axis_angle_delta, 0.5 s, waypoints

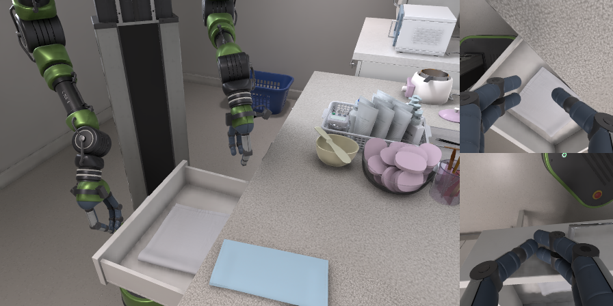R 282 -194 711, 21 21 -95, -71 71 0, 0, tips 0 -7 146, 12 6 147, -12 6 147. L 301 177 863, 0 0 -100, 100 -9 0, 36, tips 0 27 145, 12 -26 146, -12 -26 146. Camera 990 -140 1375, -77 32 -55, 38 92 0

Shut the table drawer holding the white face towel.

right position: 5.1 5.1 -0.9; rotation: -0.59 -0.59 -0.56 0.1; thumb: 0.0 1.2 -0.6; index: 0.0 -1.1 -0.5; middle: 0.0 -0.9 -0.4
left position: -0.1 -0.1 0.1; rotation: 0.83 -0.14 -0.54 0.1; thumb: 0.0 0.0 0.0; index: 0.0 0.0 0.0; middle: 0.0 -0.1 0.0
